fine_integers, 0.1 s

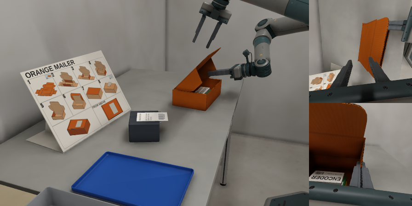R 637 -118 891, 97 4 -22, 3 -100 -3, 2. L 634 36 1073, 39 3 -92, -87 -33 -37, 55. Base. Camera 152 1242 1292, 48 -79 -37, -86 -52 -1
63709,-11792,89067,-24222,-75,-19297,226,63389,3563,107345,-23321,16436,-4425,5496,0,0,0

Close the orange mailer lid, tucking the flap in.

63706,-11811,89004,-24251,-54,-19234,0,64352,454,106248,-21663,18706,-3701,6196,8,-5,0
